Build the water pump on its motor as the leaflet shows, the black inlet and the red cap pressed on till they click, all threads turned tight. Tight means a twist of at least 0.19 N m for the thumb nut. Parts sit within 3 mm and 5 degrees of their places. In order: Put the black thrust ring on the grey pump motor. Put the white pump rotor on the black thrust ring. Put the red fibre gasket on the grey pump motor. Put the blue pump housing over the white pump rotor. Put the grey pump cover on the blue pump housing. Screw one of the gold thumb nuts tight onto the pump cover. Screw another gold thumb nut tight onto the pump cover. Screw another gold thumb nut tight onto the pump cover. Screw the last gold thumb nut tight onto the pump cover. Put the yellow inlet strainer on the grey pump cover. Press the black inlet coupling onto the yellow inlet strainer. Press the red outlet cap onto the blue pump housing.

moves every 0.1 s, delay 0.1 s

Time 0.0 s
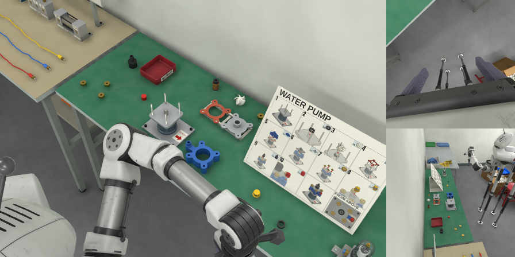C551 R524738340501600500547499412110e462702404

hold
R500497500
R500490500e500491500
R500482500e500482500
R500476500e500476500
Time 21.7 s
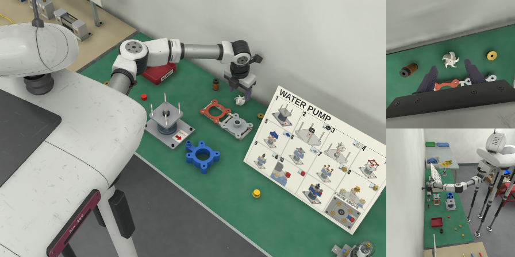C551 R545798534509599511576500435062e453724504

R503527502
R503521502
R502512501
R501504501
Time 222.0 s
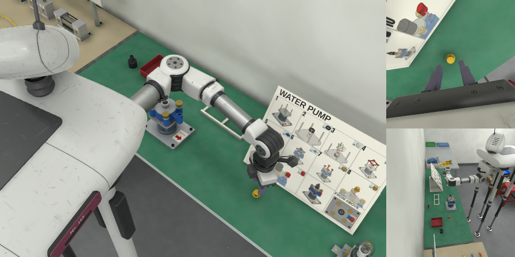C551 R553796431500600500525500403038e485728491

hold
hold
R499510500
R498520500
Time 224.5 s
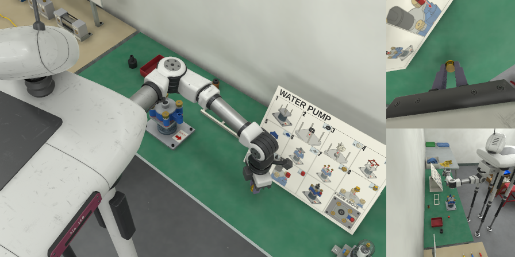C551 R548800435500600500525500403018e478729495

R459475540499495500500
R457474542500494501500
R457473543500494501500e440485516
R458472542500493501500e439487512
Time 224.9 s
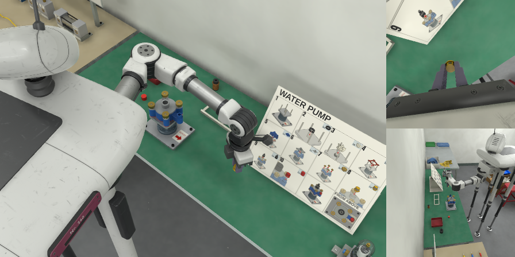C551 R532790451500600500532500405018e454722504

R458470541500493500500e438486507
R458467540500492500500e439482502
R458468539500493501500e438485499
R457469539500493501500e441487494
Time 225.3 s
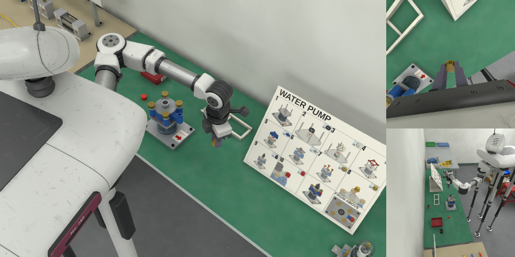C551 R515778468501600500541499409018e429717505

R455475539500493501500
R453481541500493500500
R452487543500494500500
R452492543500495501500
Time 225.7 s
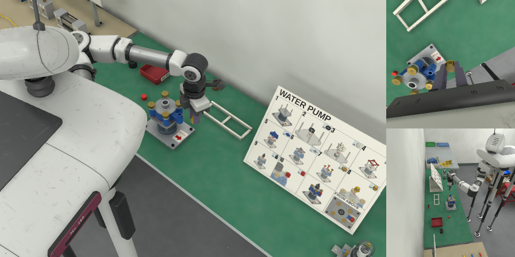C551 R497768484501600500549500413018e404714500

R455496540500496501500
R460499536
R470503527
R482506517
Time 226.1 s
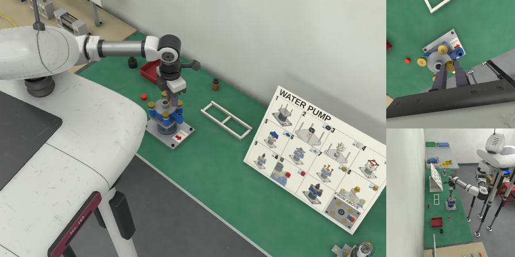C551 R480767499500600500553500415018e388716492

R492505508
hold
R500500500
hold
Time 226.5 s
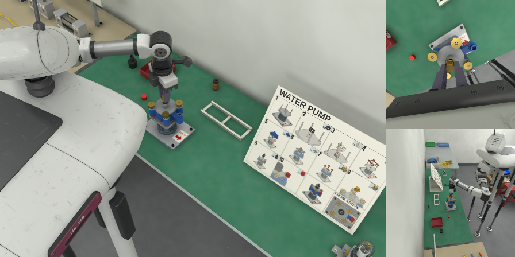C551 R476768502500600500553500415018e386717491

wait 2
R501502500
R501505500
R500508500
R500509500
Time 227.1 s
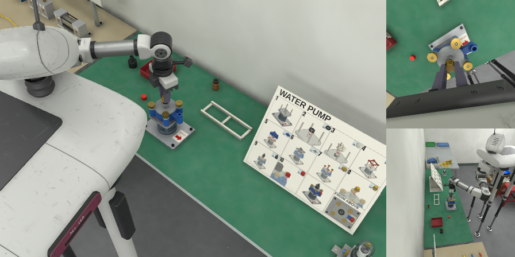C551 R477769502500600500553500415018e387718491

R500508500
R500507500
hold
R500502500
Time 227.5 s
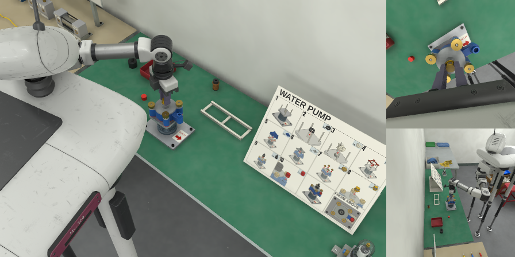C551 R476772502500600500553500415018e386719491

hold
hold
R500501500500500500513
hold
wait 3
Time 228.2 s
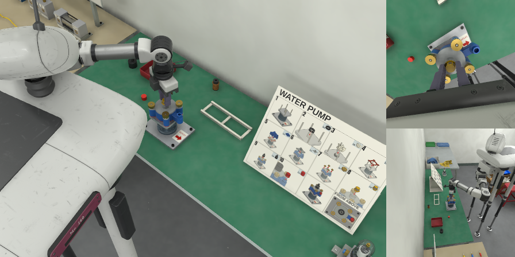C551 R476773502500600500553500415031e386719491

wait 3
R500491500
R500484501500500500505
R497483507
R492489516500499500500
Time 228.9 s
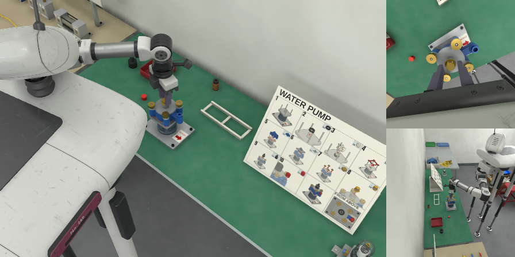C551 R476769502500600500553500415031e386717491

R484493531500496500500
R478497544500491500500
R473502553500484500500
R470508557500478500500
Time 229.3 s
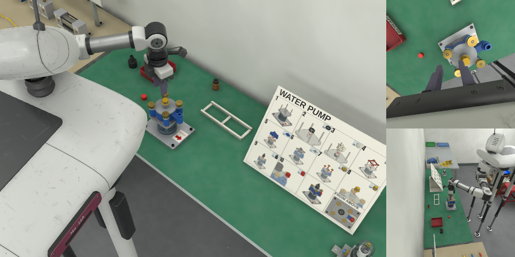C551 R470766516500600500560500420036e383717489

R470515558500473500500
R471521557500471501500
R473524556501469501500
R474525557501468501500
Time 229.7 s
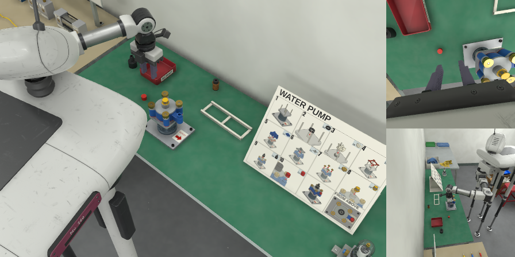C551 R458772539500600499585500447036e383720489

R474523558501468500500
R474521559501469500500
R474519559501471501500
R475519559501473501500
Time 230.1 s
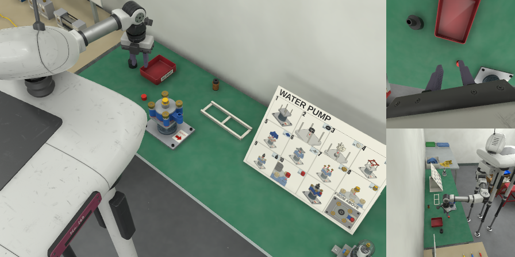C551 R449780559500600499598499482036e388723492

R477518556501479501500
R479518551501486500500
R485515537501493500500
R491513524
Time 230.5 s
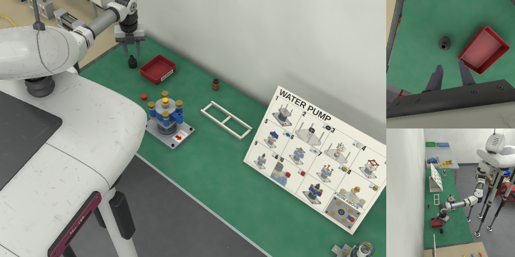C551 R439787581500600499599500512036e401726499

R497508512
hold
hold
hold
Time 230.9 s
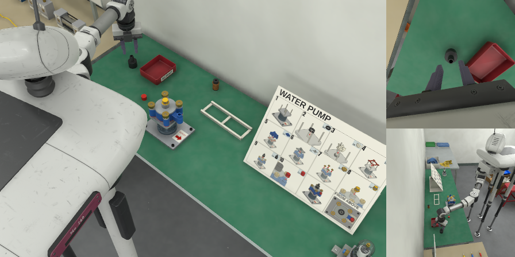C551 R437791588500600500599500514036e408728502

hold
R501510501
R501520503
R501527502
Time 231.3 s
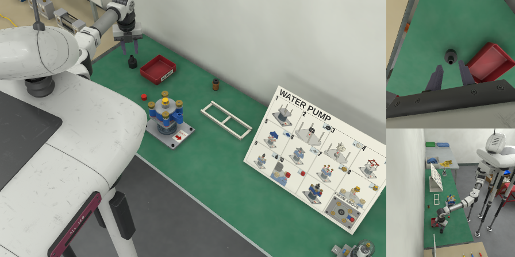C551 R437794588500600500599500514036e409730502

R501525502
R501517500
R501508500
hold
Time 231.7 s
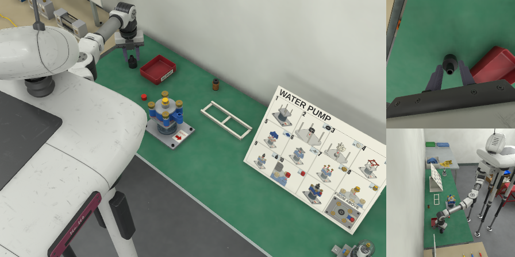C551 R437801589500600500599500514036e411734502

hold
R499500500500500500472
hold
R500500500
hold
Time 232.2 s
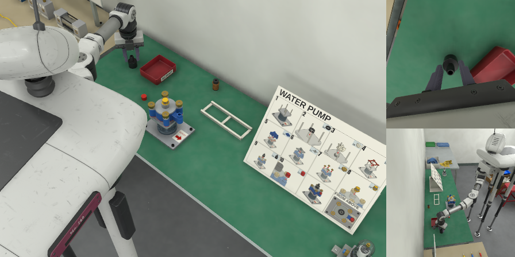C551 R437802589500600500599500514022e411734502

hold
hold
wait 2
R500493500
R501486498
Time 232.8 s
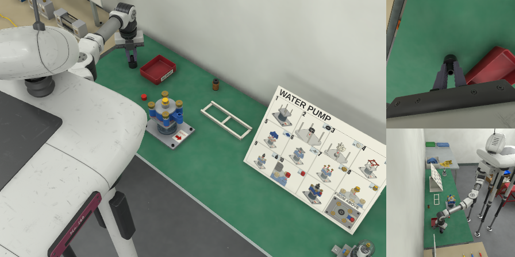C551 R437801589500600500599500514015e411734502

R505478489
R510475479
R515469466e464487488
R519463457
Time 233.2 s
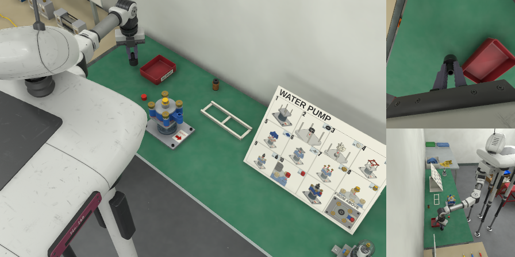C551 R440791581500600500599500514015e401729499

R521458451
R521456450
R522458449
R523460448
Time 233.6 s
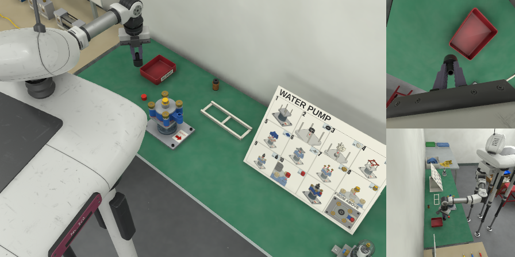C551 R448777564500600500599500514015e391723494

R525465445
R526472442500500500500
R528479440e489492492
R529483439e495493496
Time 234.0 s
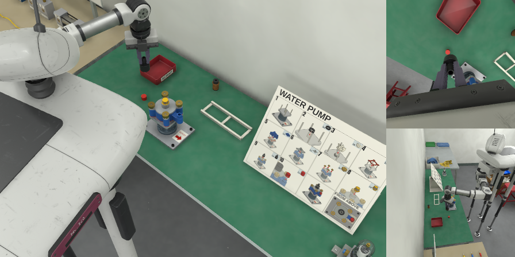C551 R459763538500600501599500514015e383714489

R530487439
R531490439
R530492441
R527495446
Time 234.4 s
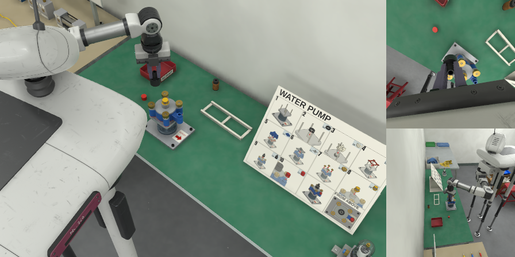C551 R470759514499600501599500514015e384711489

R520500459
R514504474
R507504488
R503502496
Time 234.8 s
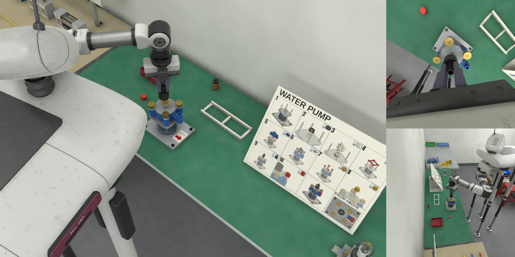C551 R476760502500600500599500514015e387710490

hold
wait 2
R501508500
R501515500
R501514500
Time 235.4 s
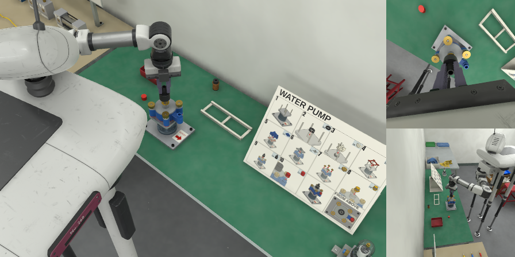C551 R477762502500600500599500514015e387711491

R500507501
R500502500
hold
hold
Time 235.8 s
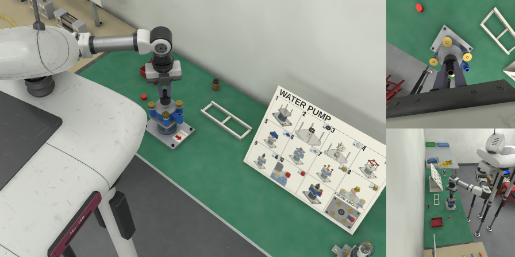C551 R477765502500600500599500514015e387712491

hold
R499501500
R499502500
R499504500
R500505500
R500507500
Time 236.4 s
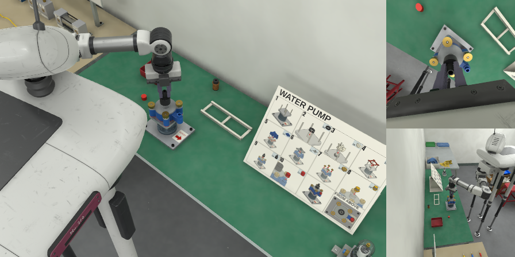C551 R476765502500600500599500514015e387712491

R500509500
R500513500
R500516500500500500500
R500515500
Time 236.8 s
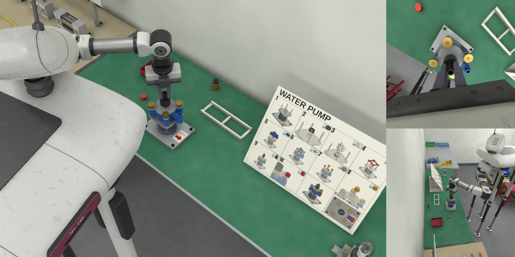C551 R476768502500600500599500514015e386714491

R500513500
hold
hold
R500509500
R500505500
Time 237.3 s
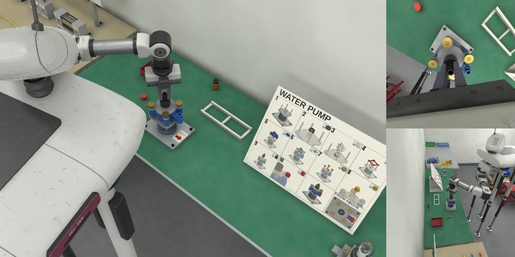C551 R476768502501600500599499514015e386714491

R500502500
R500499500
R500498500
hold
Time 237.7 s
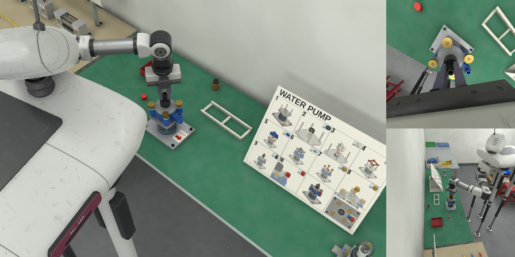C551 R476768502500600500599500514015e386714491

hold
R500498500500500500515
hold
hold
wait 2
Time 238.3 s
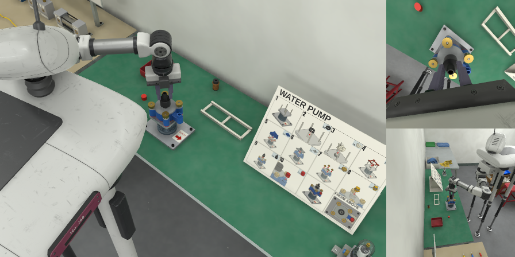C551 R476767502500600500599500514030e386713491

hold
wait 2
R500490500
R500480500500500500510
R500478502
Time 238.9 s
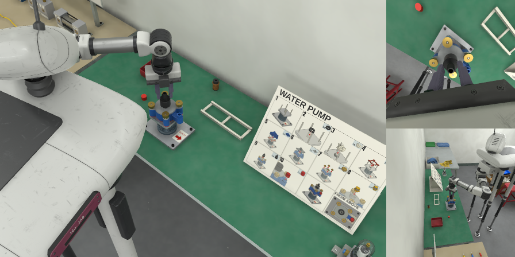C551 R476765502500600500599500514030e386713491

R498484505
R496494517
R492504528
R485516540
